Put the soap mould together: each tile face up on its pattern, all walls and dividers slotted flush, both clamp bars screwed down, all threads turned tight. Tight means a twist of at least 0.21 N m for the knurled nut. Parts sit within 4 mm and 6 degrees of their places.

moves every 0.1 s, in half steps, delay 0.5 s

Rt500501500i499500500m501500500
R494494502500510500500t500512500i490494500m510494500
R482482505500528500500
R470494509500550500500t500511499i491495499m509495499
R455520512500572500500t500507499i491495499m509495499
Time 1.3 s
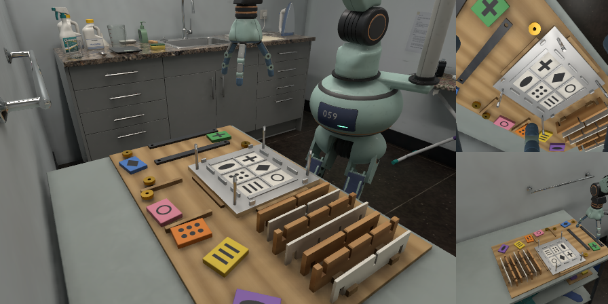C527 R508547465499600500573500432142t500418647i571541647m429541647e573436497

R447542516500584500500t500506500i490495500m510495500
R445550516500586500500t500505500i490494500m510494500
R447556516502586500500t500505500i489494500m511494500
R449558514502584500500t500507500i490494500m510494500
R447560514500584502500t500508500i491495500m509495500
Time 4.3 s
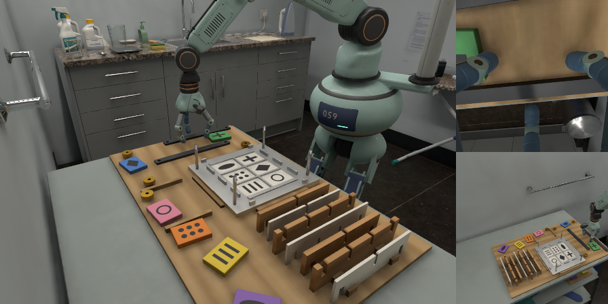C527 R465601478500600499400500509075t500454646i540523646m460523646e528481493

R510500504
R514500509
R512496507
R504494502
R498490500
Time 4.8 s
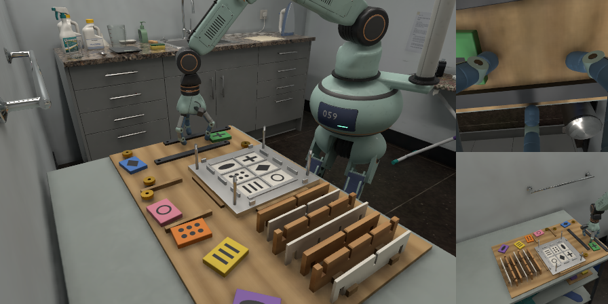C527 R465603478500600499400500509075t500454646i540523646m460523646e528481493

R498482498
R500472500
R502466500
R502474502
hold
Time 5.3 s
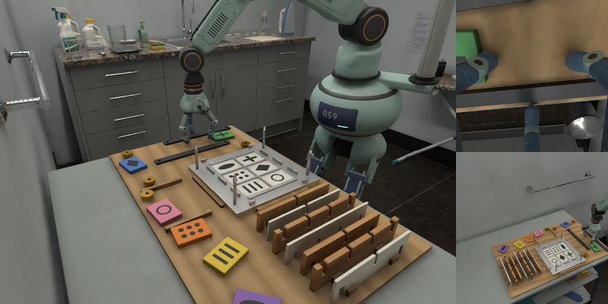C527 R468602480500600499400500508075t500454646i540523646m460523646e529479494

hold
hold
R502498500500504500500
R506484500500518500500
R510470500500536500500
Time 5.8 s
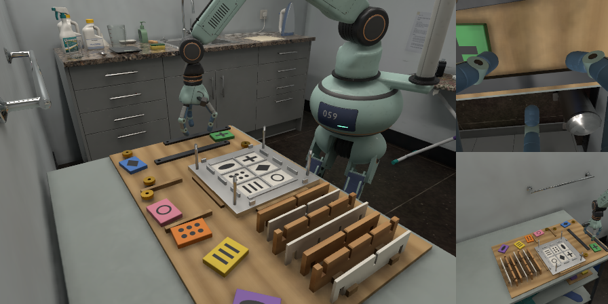C527 R468595480500600499400500508075t500454646i540523646m460523646e531474494

R514472503502558500500
R520482503502576500500
R522490503500582500500
R522496503500582498500
R522498503500584498500
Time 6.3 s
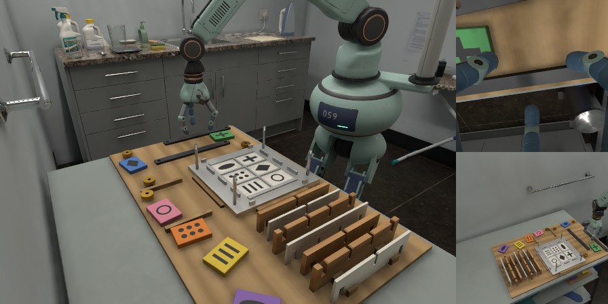C527 R469593480500600499402500518075t500454646i540523646m460523646e532473494

R522500503500582500500
R522500503502584500500
R522500503502582498500
R522504503500582498500
R520506505500582500500
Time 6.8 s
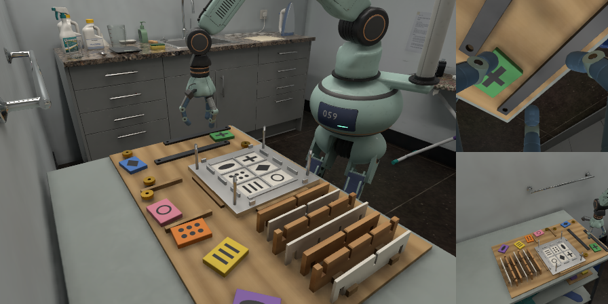C527 R474589481500600500438500578075t500454646i540523646m460523646e536467495

R520504505500584500500
R522506503500582500500
R522508503500582500500
R522512503500582500500
R520516503500576500500
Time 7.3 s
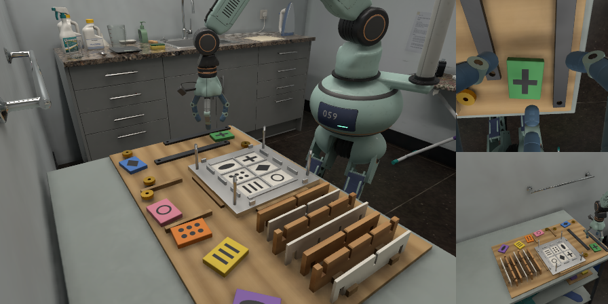C527 R480590481500600500512500599075t500454646i540523646m460523646e538464495

R518518503500566498500
R510514502500538498500
R504506502500514500500
hold
hold
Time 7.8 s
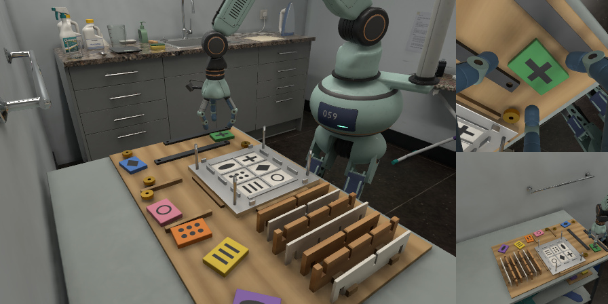C527 R486592482500600499578501563075t500454646i540523646m460523646e540462495

R500510500502498500500
R502522500
R504526500502500500500
R504526500
R502522500
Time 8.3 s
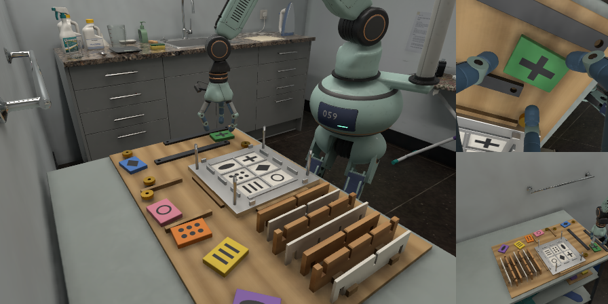C527 R488594483500600499591501542075t500454646i540523646m460523646e539462494

R500518500500500502500
R500512500
R500510500
hold
hold
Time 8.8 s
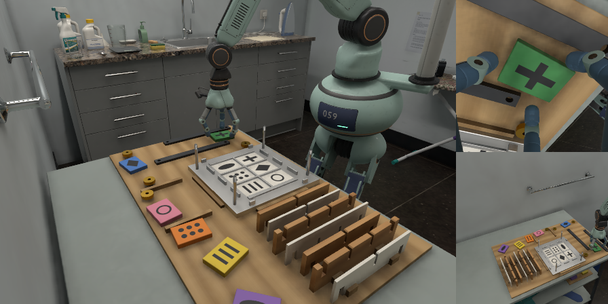C527 R488600483500600500591500542075t500454646i540523646m460523646e537466493

hold
Rt500505500i496497500m504498500
hold
Rt500505500m504498500
Rt500505500i496498500m504498500
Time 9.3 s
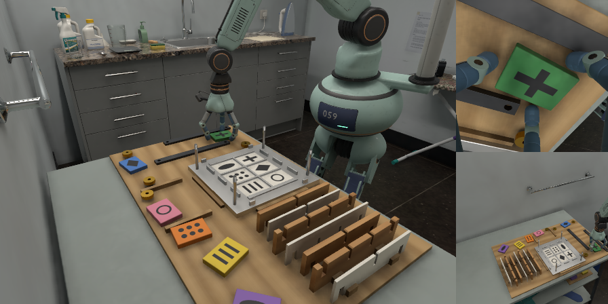C527 R488603483499600500591501542075t500454646i539523646m460523646e536468493

Rt500505500i496498500m504497500
Rt500505500i496498500m504497500
Rt500502500i496498500m504497500
Rt500502499m503499499
Rt500505499i493496498m507497498
Rt500508498i490494497m510495497
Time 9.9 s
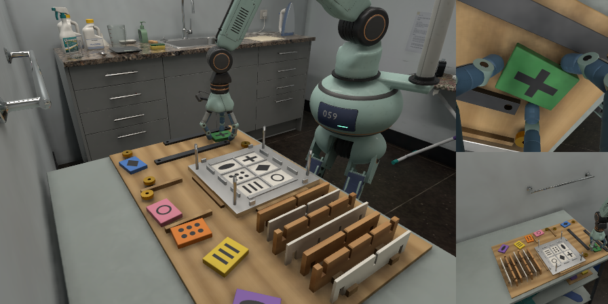C527 R488603483499600500591501542064t500461647i535520646m465520647e536468493

R500490500500498500500
R502474498500492500500
R507462488500474500500
R515458475498448502500
R520464467498428502500i490496498
R520472465498420502500
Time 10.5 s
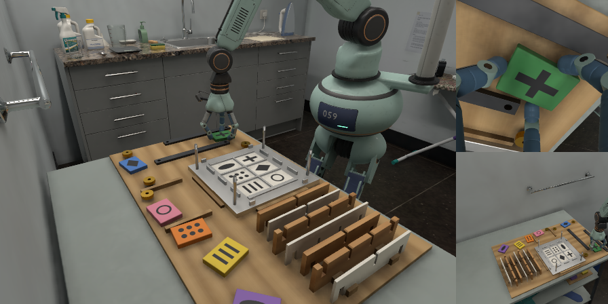C527 R488603483499600500591501542058t500464646i533518646m467519646e536468493

R520480465496420502500
R522484463496420500500
R522486463496420500500
R520490465494422500500
R520492465494420498500
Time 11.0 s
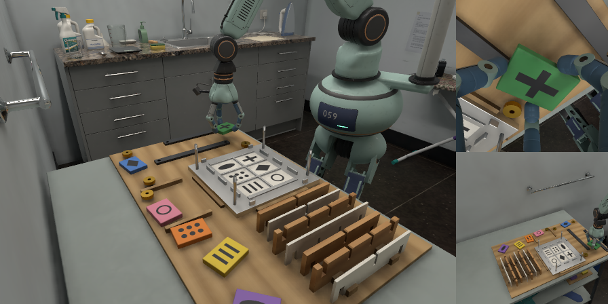C527 R491593477498600499564502577058t500464646i532518646m467519646e542461492

R520492463496420498500
R520492463496420498500
R520494465496420498500
R520496465496420498500
R518498463496420496500
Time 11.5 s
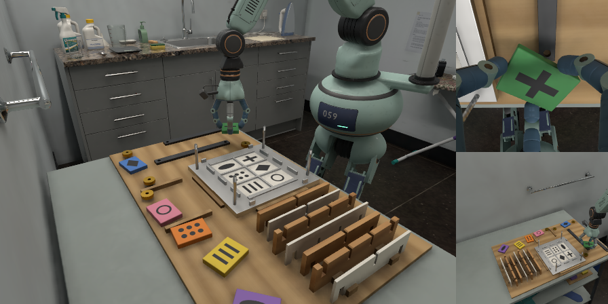C527 R497589467500600494494506600058t500464646i532518646m467519646e546457489

R520498463496420496500
R520500463496420496500m510496498
R520502463498420496500
R520502463500420496500
R520504463500420496500
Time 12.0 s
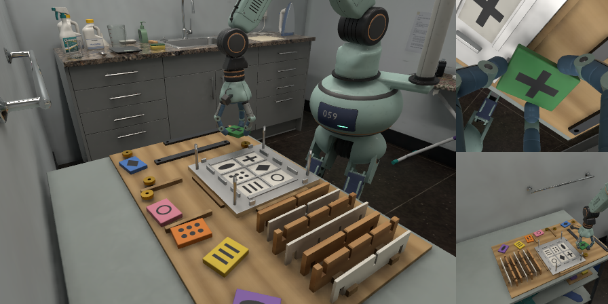C527 R503588457507600494427509568058t500464646i532518646m467519646e548458485

R520508463500422496500
R518514467500428496500
R515520471500438496500
R511518480500460498500
R504508492500482500500
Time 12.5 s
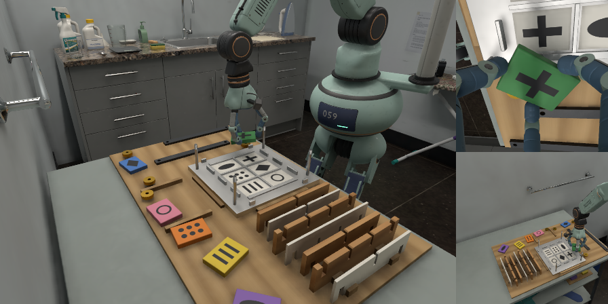C527 R508588447513599501401513498058t500465646i532518646m467519646e549461478

R500502500
hold
hold
R500512498498502500500
R500524498498502502500
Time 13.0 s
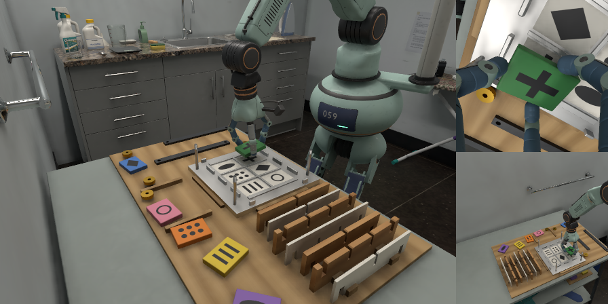C527 R512592439513599509417516447058t500465646i532518646m467519646e550466470

R500524500
R500516500
R500512500
R500510500
hold
hold
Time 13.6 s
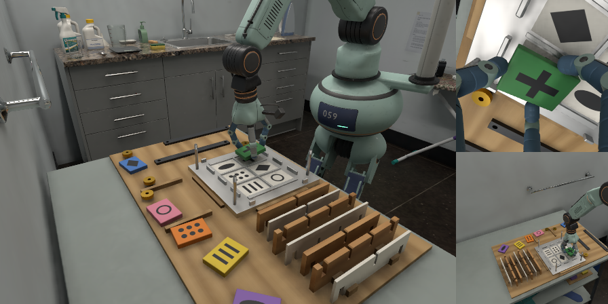C527 R512595439513599508416515447058t500465646i532518646m467519646e550467470

Rt500504499i492497498m508497498
Rt500501500i497499500m503499500
Rt500499500i501501500m499501500
Rt500497500i503502500m497502500
Rt500495500i504503500m496503500
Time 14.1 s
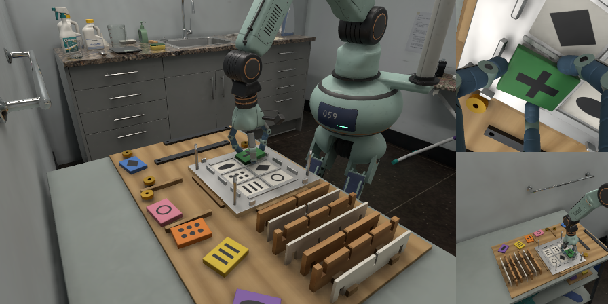C527 R512598439512599508416514447058t500464646i532518646m467519646e549469469

Rt500491500i507505500m492504500
Ri508505500m492505500
Ri508505500m492504500
Ri502501500m494504500
Ri499499500m500500501
R500496500m503498500
R500482500498500502500i498499500
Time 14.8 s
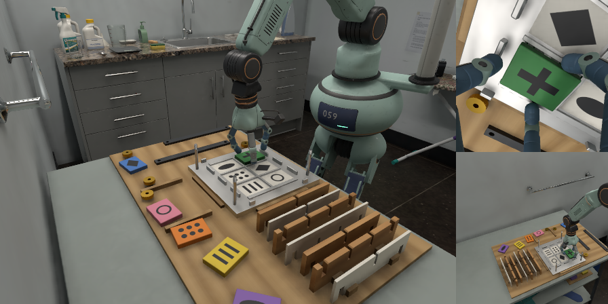C527 R512598439512599508416514447071t500457646i538522646m462522646e549469469

R500464500498500504500
R502448502496500506500
R502440500494500510500
R502438500493500512500
R502440502494500510500
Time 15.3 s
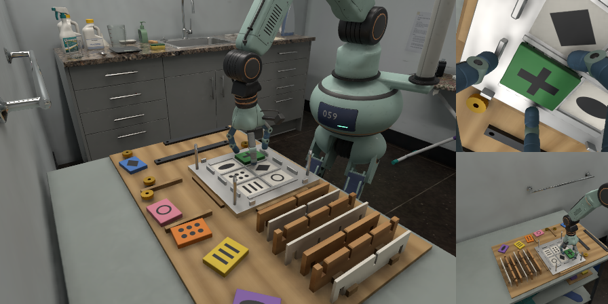C527 R512597439512599508416514447078t500454646i541524646m458524647e549469469

R500448500496500508500
R500460500496500506500
R500478500
hold
hold
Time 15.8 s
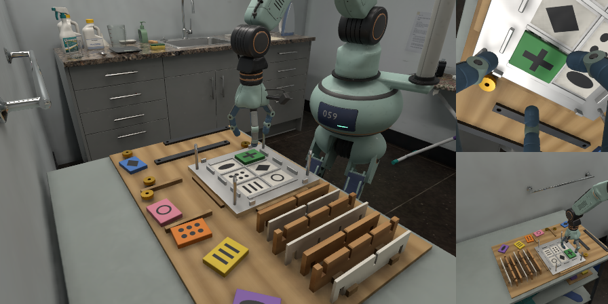C527 R512582439504600502415504447077t500454646i540523646m460523646e556458474

hold
B501500500
B508496500
B521490500
B535483499
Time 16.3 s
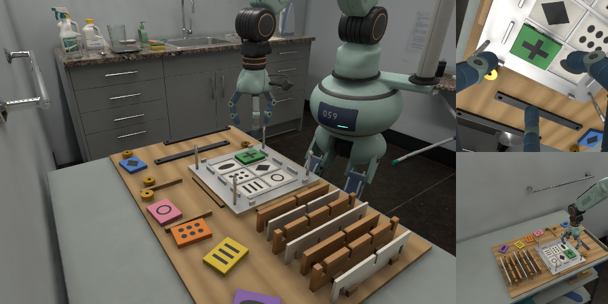C527 R512575439500600500415500447077t500454646i540523646m460523646e561451478

B545479499
R496504498 B548478499
B544480500
B535484500
B520491500
hold
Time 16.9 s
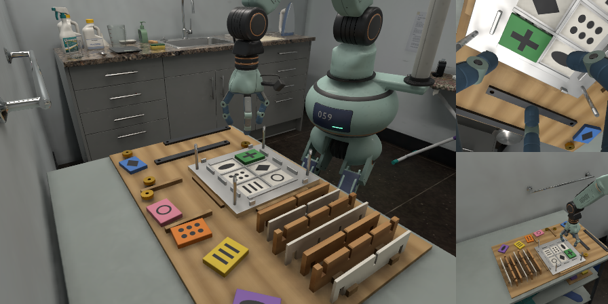C527 R504574436500600499415500447077t500454646i540523646m460523646e552451475

hold
R498478504500494500500 B500500500
R480466503500482500500
R450478502500462500500
R430494507500440500500
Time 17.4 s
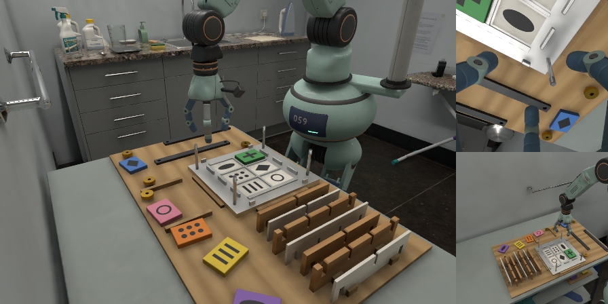C527 R482575427501600500415501447077t500454646i540523646m460523646e531451466

R421508510500428500500
R413520510500424502500
R411528510500424502500
R413532510500422502500
R413536510500420500500
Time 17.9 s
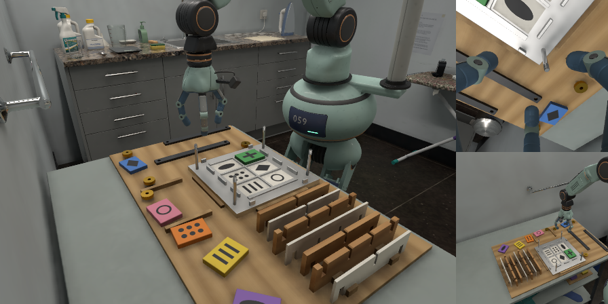C527 R477570428500600500425500434077t500454646i540523646m460523646e530451467

R413540510500420502500
R416544508498422502500
R422544508498428502500
R434542507500436502500
R446540506500448502500
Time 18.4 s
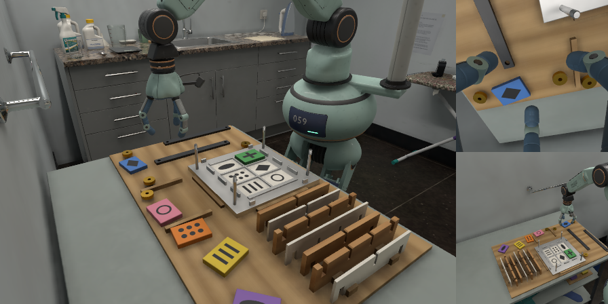C527 R454576431500600500485500401077t500454646i540523646m460523646e516464467

R460538504500462502500
R474532503498476502500
R488518501500488502500
hold
R500500500500500500500
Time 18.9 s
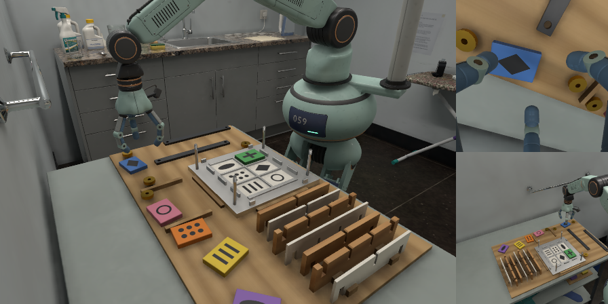C527 R432587434500600500552500415077t500454646i540523646m460523646e502485467

hold
hold
R500510502
R500520504
R500526504500502500500
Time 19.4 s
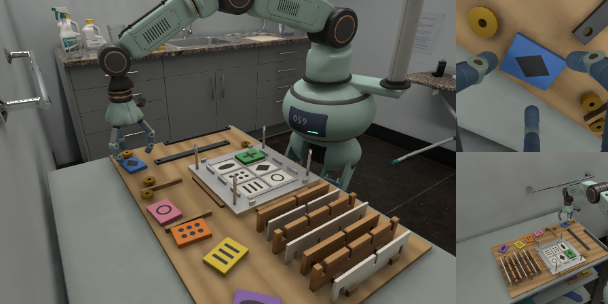C527 R426593434499600500569501427077t500454646i540523646m460523646e498495467

R500526504
R500522504
R500518502
R500512500
R500508500
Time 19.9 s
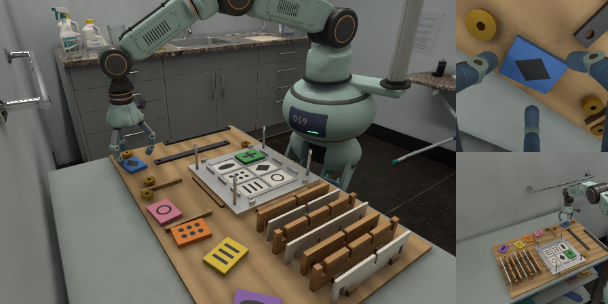C527 R426596435500600500569500427077t500454646i540523646m460523646e498496467

R500504500
hold
hold
Rt500505500i496497500m504498500
hold
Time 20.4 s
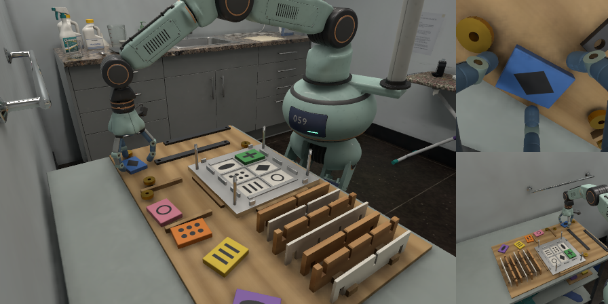C527 R426601436500600500568500427077t500454646i540523646m460523646e497500467

Rt500505500i496497500m504498500
Rt500505500i496498500m504498500
Rt500505500i496498500m504498500
Rt500505500i496498500m504498500
Rt500505500i496498500m504498500
Rt500499500i496498500m504498500
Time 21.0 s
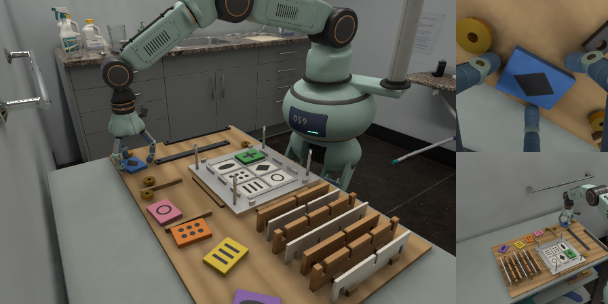C527 R426602436500600500568500427071t500457646i538522646m462522646e497500467

Rt500501500i498499500m502499500
Rt500505499i494497499m506497499
Rt500509498i490494497m510494497
hold
R500498500i490495497
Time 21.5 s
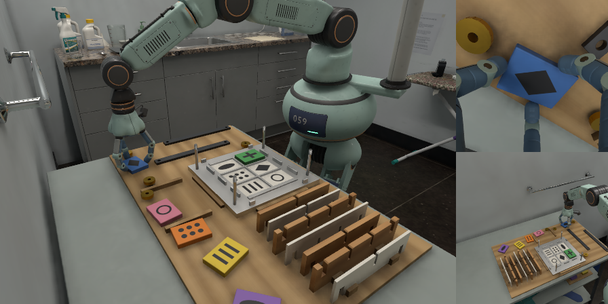C527 R426602436500600500568500427059t500464647i532518647m466519647e497500467

R502482498t500505498i493498498m508497498
R506466498500498500500t500503499i495500499m505499499
R514446499500494500500t500503500i493498499m507498499
R528434497502490498500t500503500i492497499m508497499
R552430494502482498500t500504499i491496498m509497498
R572436491502474496500m509497498
R585448490502468494500t500501500
R560472493500476496500
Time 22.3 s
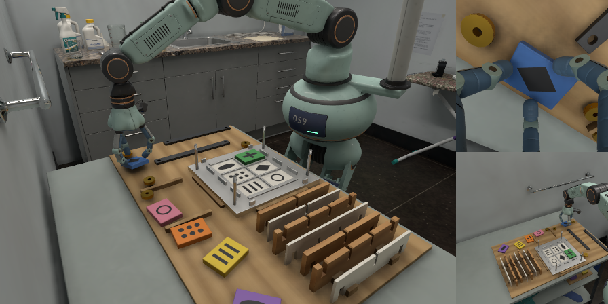C527 R427596436500600500569500427049t500470645i529515646m469516645e498497467

R524490497500490498500
R502500500
hold
R500500500500500500500
hold
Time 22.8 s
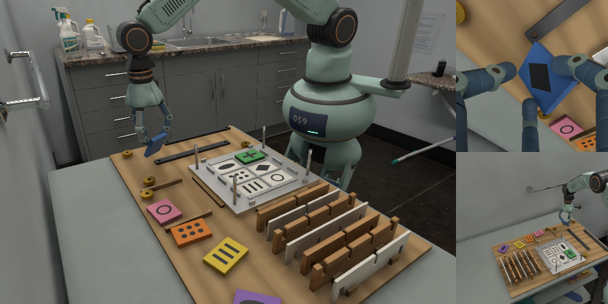C527 R444580433502600502583500444045t500474644i529513646m470514646e508475467

hold
hold
hold
hold
hold
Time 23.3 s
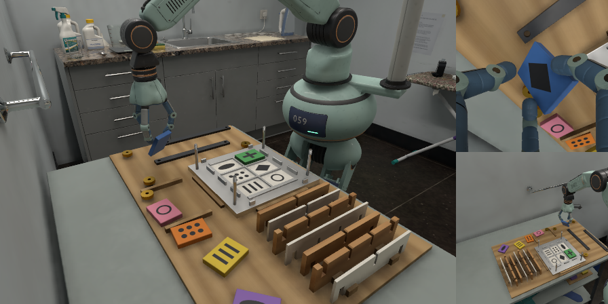C527 R445580433502600502584499446045t500474645i529513646m470514646e510472467

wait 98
R498502498500498500500
R494506496500494500500
R490510494500490502500
R486514493498488502500
R484516493498488500500
R484518491500488500500
R484522491500486502500
R484522489498486502500
R484520491498486502500
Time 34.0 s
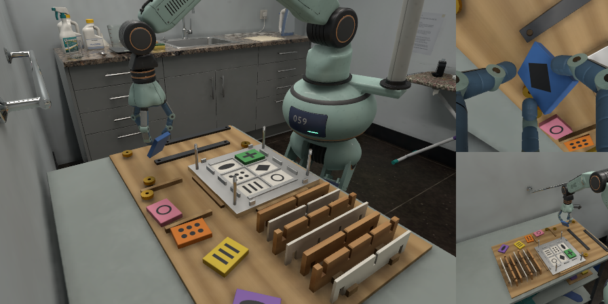C527 R444581433501600502586500449045t500474645i529513646m470514646e509474466

R486518493498488502500
R492516494500492502500
R496512494500494500500
R504508494500496500500
R512506497
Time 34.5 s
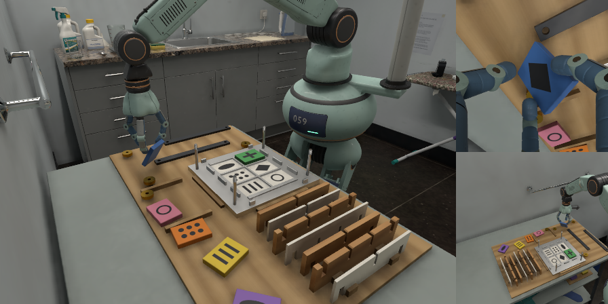C527 R439586430501600501592500461045t500474645i529513646m470514646e506480465

R518506495
R520506495
R520506495
R524508493
R524508493
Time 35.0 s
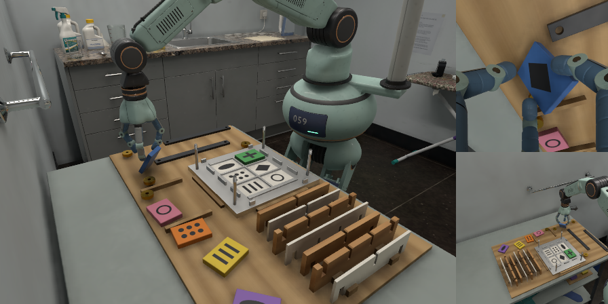C527 R438590428500600501595500468045t500474645i529513646m470514646e504485463

R522510493
R518514495
R516514495
R516516497t500504499i491497498m509497498
R514516497t500505499
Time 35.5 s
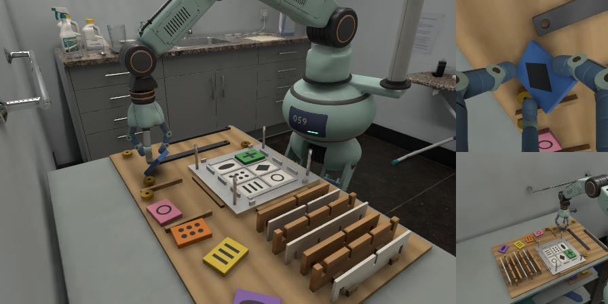C527 R443592427500600501595501468045t500474645i529513646m470514646e507482462

R512518497t500500502i501501503m500500503
R510516496t500499503i501501503m499501503
R506512498t500500502i500500502m500500502
R502508500t500503501i497499501m503498501
R500504500t500505500i496498500m504498500
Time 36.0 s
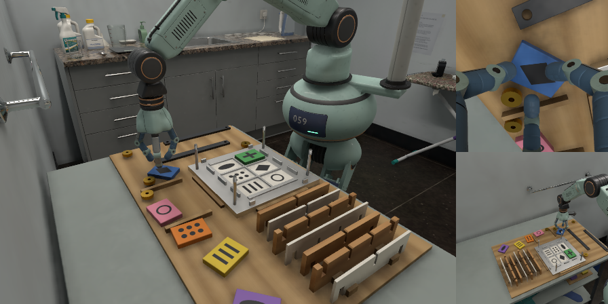C527 R448596425499600501595501468033t500474644i520511644m478512644e508481461

Rt500505500i496498500m504498500
Rt500505500i496497500m504497500
Rt500505500i496498500m504498500
Rt500505500i496498500m504498500
Rt500505500i496498500m504498500
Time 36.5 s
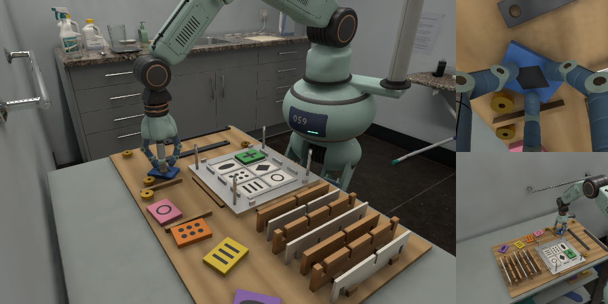C527 R450600425500600501595501468030t500477647i519511646m480512646e508482459

Rt500505500i496497500m504497500
Rt500505500i496497500m504497500
Rt500505500i495497500m504497500
Rt500505500i495498500m505497500
Rt500503500i497499500m503499500
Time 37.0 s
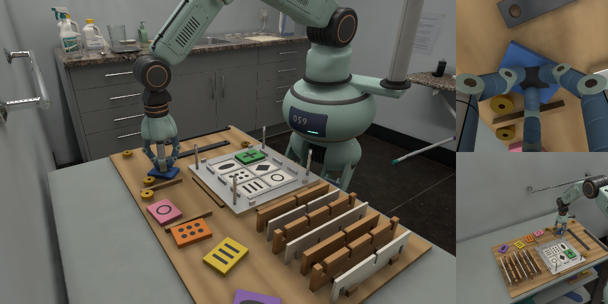C527 R450600425500600501595500468016t500485647i513508647m486509647e508482459

R500498500t500485500i512507500m489507500
R500494500t500475499i523513499m478513499
R498492500500498500500t500464499i531518499m469517499
R496494500
R494498500500498500500t500485500m486508500
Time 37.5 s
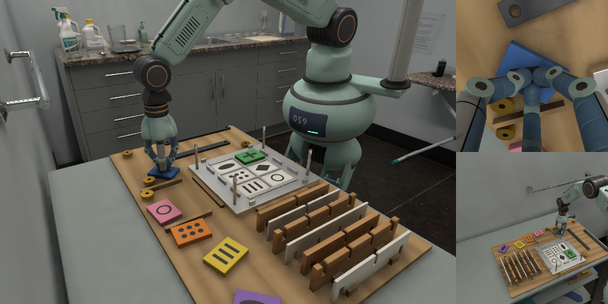C527 R450600425500600501595500468002t500492647i508504647m491505647e508482459

R492500498500496500500i506503500
R494500498
hold
hold
hold
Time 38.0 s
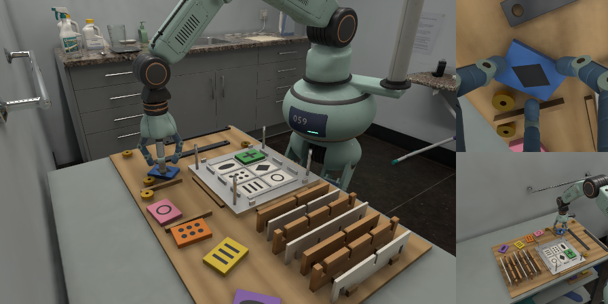C527 R450598425500600501595501469064t500459647i534520647m466519647e508481460

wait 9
R498506500
R498514500
R500516500
R500514500
R500512500
R500508500
